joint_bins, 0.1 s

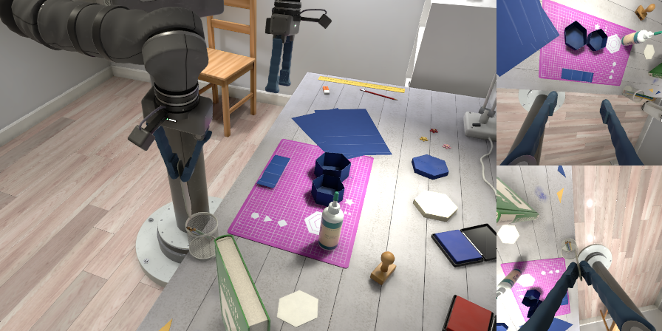R joints 84 21 -84 55 133 -125 121, 638 -191 244, -20 -1 -98, -66 -73 14, 4. L joints 89 54 -96 132 103 -86 145, 419 151 245, 17 -20 -97, 62 -74 26, 88. Camera 1169 -333 667, -70 37 -61, 47 88 -1

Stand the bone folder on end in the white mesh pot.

126 128 128 127 126 130 126 0 128 128 128 128 128 128 128 182
